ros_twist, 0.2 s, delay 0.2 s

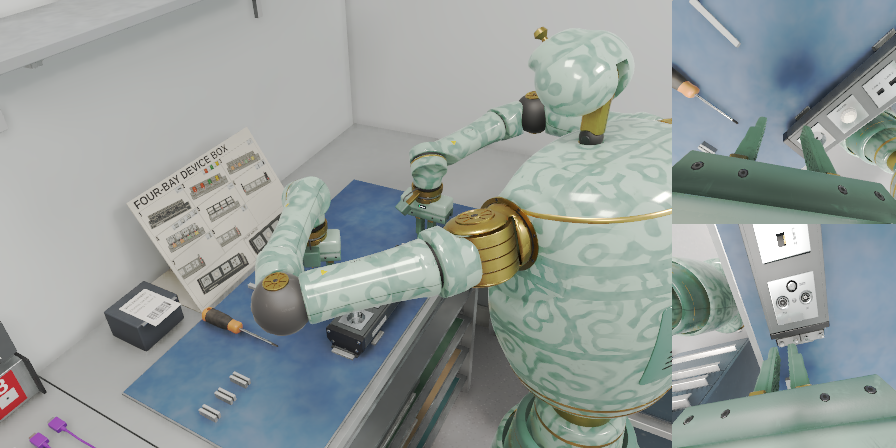R 435 49 86, 1 1 -100, 90 43 2, 13. L 416 357 125, 0 -1 -100, -55 -83 1, 48. Base. Camera -416 778 904, 72 -41 -56, -54 -84 -8

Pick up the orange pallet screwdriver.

right_twist: {linear: {x: 0.002, y: -0.003, z: 0.004}, angular: {x: 0.00, y: 0.00, z: 0.00}}
right_gripper: {position: 0.013}
left_twist: {linear: {x: 0.042, y: 0.062, z: -0.002}, angular: {x: 0.03, y: 0.02, z: 1.61}}
left_gripper: {position: 0.048}
cmd_vel: {linear: {x: 0.000, y: 0.000}, angular: {z: 0.00}}
